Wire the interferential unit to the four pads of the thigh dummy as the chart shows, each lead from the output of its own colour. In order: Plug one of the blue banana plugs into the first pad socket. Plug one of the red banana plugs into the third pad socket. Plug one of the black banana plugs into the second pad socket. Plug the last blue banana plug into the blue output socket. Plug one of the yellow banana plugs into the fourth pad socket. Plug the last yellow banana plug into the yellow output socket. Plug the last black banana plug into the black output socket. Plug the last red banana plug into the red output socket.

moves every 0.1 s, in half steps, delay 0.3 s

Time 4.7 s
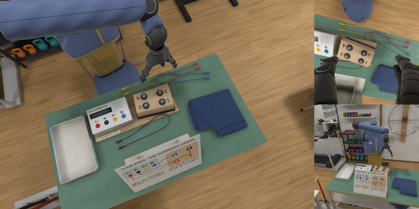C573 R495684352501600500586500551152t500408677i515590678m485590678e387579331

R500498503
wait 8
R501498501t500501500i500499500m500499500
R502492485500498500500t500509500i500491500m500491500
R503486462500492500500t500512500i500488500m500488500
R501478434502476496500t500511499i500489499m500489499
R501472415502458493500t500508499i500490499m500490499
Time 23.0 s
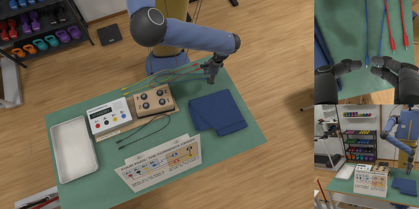C573 R575754376500600500498500600021t500477658i515521660m485521660e488610352

R501508486
R501504487
R500506494e502500501
R501510498
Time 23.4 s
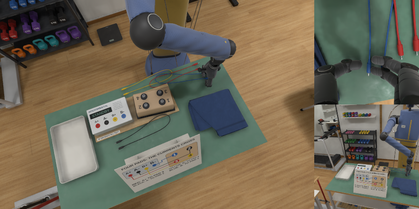C573 R574759374500600500498500600021t500477658i515521660m485521660e487613352

hold
hold
hold
hold
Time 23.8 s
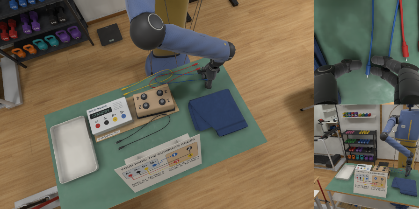C573 R574760372500600500498500600021t500477658i515521660m485520660e487613352

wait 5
Rm500502501
hold
Rt500504500i500496500m500497501
Rt500505500i500495500m500496500
Ri500495500m500495500
Rt500504500i500495500m500495500
Ri500495500m500495500
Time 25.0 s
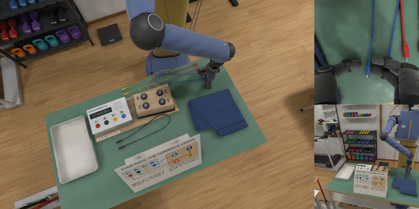C573 R574760372500600500498500600017t500479658i515519660m485519660e487614352

Rt500503500i500495500m500495500
Rt500504500i500495500m500495500
Rt500499500i500495500m500501500
R501500503i500494500m500501500
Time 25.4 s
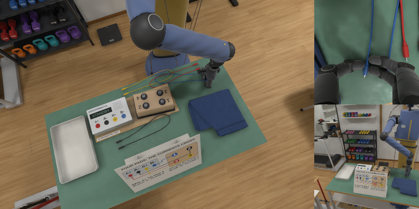C573 R574760372500600500498500600006t500484659i515513660m485513660e488614353

Ri500494499
Ri500494500
Rt500504498i500498498m500497498
Rt500511495i500494496m500492496
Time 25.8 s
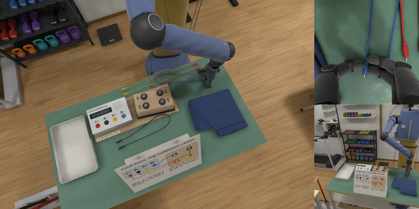C573 R574760372500600500498500600005t500482659i515508661m485513660e488614353

Rt500516491i500489492m500487493
Rt500515491m500487493
R501492503t500511494i500491495m500489495
R501484503
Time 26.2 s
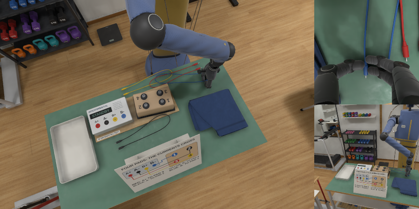C573 R574760372500600500498500600001t500486657i515505659m485513660e487614353

R502476501
R502470501m500488494
R502460501
R501458503
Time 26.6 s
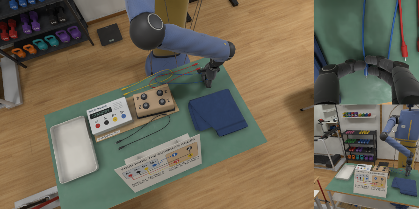C573 R574759373500600500498500600000t500486657i515505659m485513660e487612352

R503472503
hold
hold
R501498503
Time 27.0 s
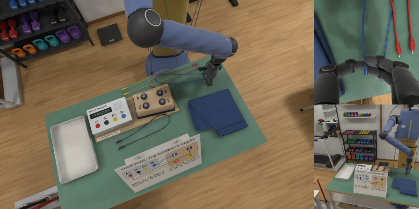C573 R574751372500600499498501600000t500486657i515505659m485513660e486607351

hold
R500494500
R491480496500502500500
R478462489499506497500
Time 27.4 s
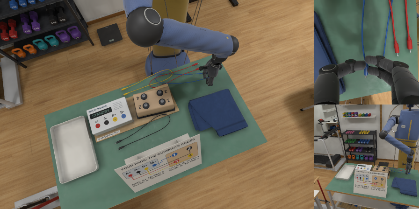C573 R574751373500600500498500600000t500486657i515505659m485513660e486607351

R464442482497524490500e424464485
R455430478495544481500
R457432479495558474500t500512494i500491495m500488494
R460446482498564471500t500514492i500490494m500486493
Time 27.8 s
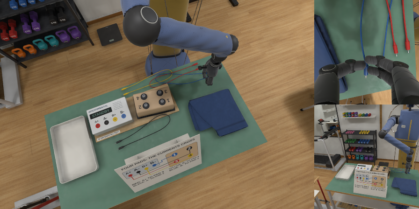C573 R571745371502600499502501600000t500486658i515504659m485513660e477602349

R465456484501566470500t500515491i500488493m500485492
R469462486502564468500t500516490i500487492m500484491e366522514
R469464486504562467500
R465464484508560464500m500484491
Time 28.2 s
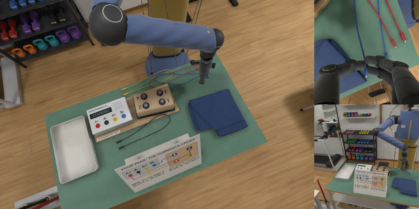C573 R562732366518598492544500590000t500487658i515504659m485513661e449602349

R463468484512560464500
R462470483515558463500e357544551
R462470481515558461500e358546560
R462472481518556460500e361550570
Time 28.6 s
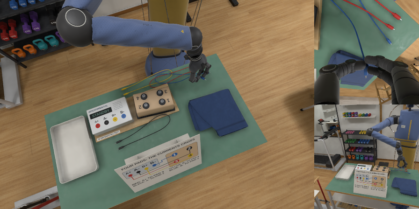C573 R555724362536592483577481561000t500487658i515504659m485513661e421609355

R462476481521552459500e363554580
R461478480523550458500e371554587
R461478480526548456500e378552592
R459480479528548455500t500516490m500485492e388546594
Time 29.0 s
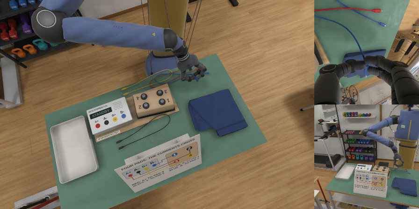C573 R547718357551582476585453522000t500487658i515504659m485513661e394618368

R456486476529546453500e398542595
R451490472530542452500t500516489i500486492m500484492e406538596
R452488475532540450500t500517488
R456488476535538449500
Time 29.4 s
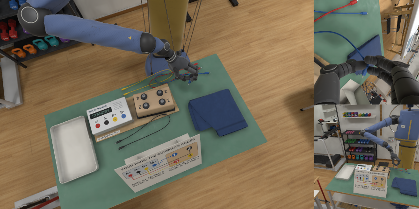C573 R539713353565569470567429481000t500488659i515504660m485511660e373626386

R456492476537534450500
R454494475539532451500
R454494475539528449500e457520565
R454496475540526447500e465518557
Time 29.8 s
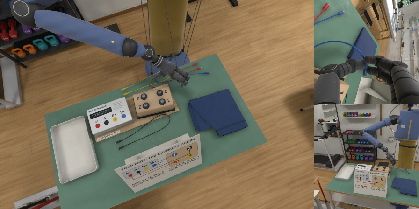C573 R528710347577553464530420447000t500487659i515503660m485511660e359633403

R452496475542522448500
R453498473544520448500
R451498472545516447500
R451496472545514445500
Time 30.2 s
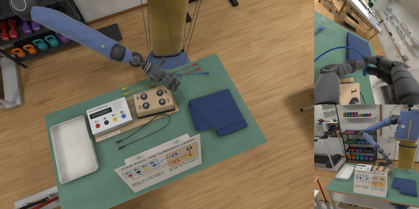C573 R518709341585534460489437423000t500487659i515503660m485511660e352636415

R441496468547510445500e492528536
R437500464544508448500e497528529
R447516471530504462500
R464534482517502479500
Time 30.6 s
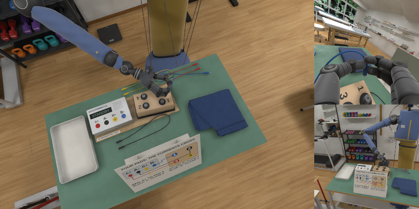C573 R507707335590514459463476410000t500487659i515503660m485511660e349642423

R484534492
R496528499
R504514501
hold
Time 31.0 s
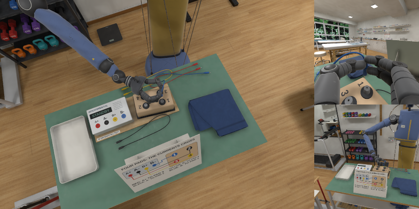C573 R496712329591501458458504409000t500487659i515503660m485511660e350647426

hold
hold
hold
hold
